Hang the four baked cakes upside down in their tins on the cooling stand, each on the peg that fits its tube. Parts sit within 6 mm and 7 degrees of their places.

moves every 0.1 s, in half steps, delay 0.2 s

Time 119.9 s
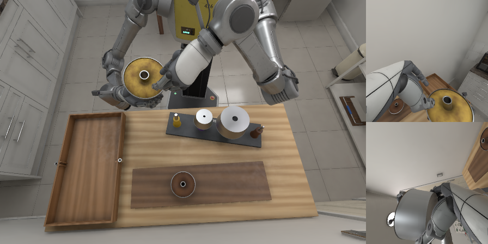C567 R465622337561424520562530427104t509490632i525622630m506619633r489616630e397688422 L484596321436574520532502595022t514476634i517423635m507452574r489455566e583625336

R525534508560492518500t496528501e419400516 L543568434494488495500m500500502
R527532509559494520500t496527501e425386504 L541570433494488495500m500500502
R528532511561494521500t496527501e432376494 L540572435495490497500r500500501
R525530512560496522500t496527501m500482501 L537576438495492497500
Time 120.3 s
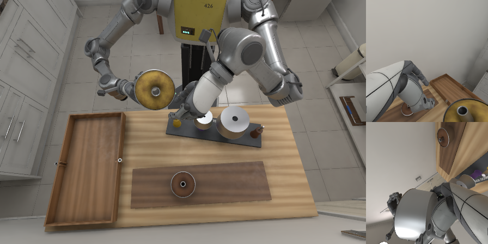C567 R471631337570430490559566453104t509490632i525622630m507619633r489616630e381672429 L493611305438577510523506597022t514476634i517423636m507453579r490457571e593635339

R525530512558496522500t495527501 L537578438496494498500
R524530509558498522500t495527501m500482502 L534576439496496498500
R524530509560498522500t495527501 L532578438
R522530510560498522500t495527501 L530580437
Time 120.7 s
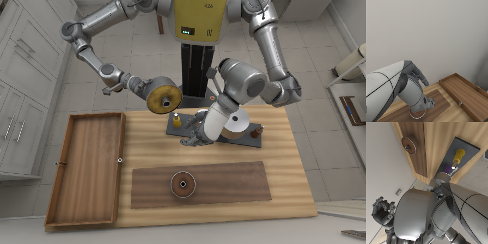C567 R476639338580452465548587490104t509490632i525622630m507619633r489616630e369646427 L501627291439579505519508598022t514476634i517423636m507453580r490457571e600645343

R522530510560500522500t495526501 L530582439500500500500
R520530510560502522500t495526501 L529584441500504500500
R518530509560502522500t494526501 L526584441500506500500
R518532509560504522500t494526501 L523584442502508501500
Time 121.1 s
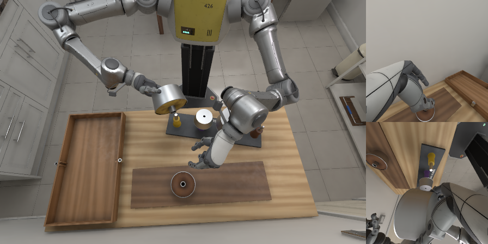C567 R480648339585484450534589530104t509490632i525622630m507619633r489616630e368620417 L507645277439579505519508598022t514476634i517423636m507453580r490457571e603653347

R519532507561504521500t494526501 L521586443504508502500
R517534506560506518500t494526501e539452432 L519588442503510504500
R515534505560506518500t494526501r501488503e545466429 L513590444505512504500
R513534504560508518500t494526501e544480432 L508590451505514504500
